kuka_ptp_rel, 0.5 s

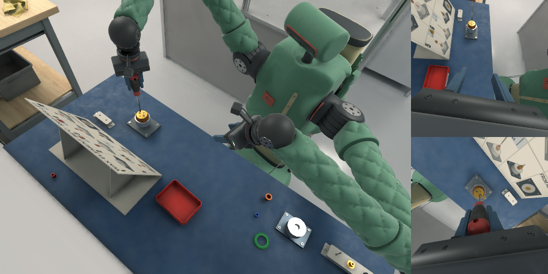R joints -14 138 25 113 134 -76 146, 632 -334 239, 0 0 -100, 93 -36 0, 32. L joints 105 49 -71 125 -58 67 -9, 548 31 270, 0 -67 -75, -100 0 0, 58. Torso joints 455. Base. Camera 936 282 900, -43 -36 -82, -73 68 8

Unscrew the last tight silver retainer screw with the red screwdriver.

R: PTP_REL {A1 -0.07, A2 -0.47, A3 -0.68, A4 0.27, A5 -0.42, A6 0.48, A7 9.75}
R: GRIP(0.0)
